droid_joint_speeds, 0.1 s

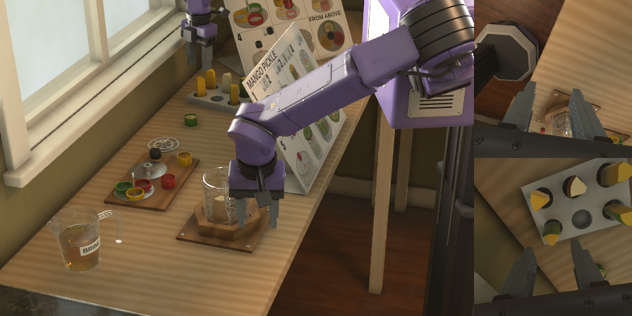R joints 131 51 5 77 117 59 109, 510 -545 120, 5 -4 -100, -73 68 -6, 47. L joints 162 54 -5 121 -38 -57 -63, 400 334 167, -2 -21 -98, 99 -12 1, 46. Torso joints 818. Base. Camera 466 1516 944, -2 -88 -48, -100 4 -3

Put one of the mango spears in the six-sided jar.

[-0.30, -0.04, 0.13, -0.13, 0.10, -0.11, 0.28, 0.50, 0.00, 0.01, 0.00, -0.01, 0.00, 0.00, -0.01, 0.51, -0.001, 0.000, 0.000, 0.00]
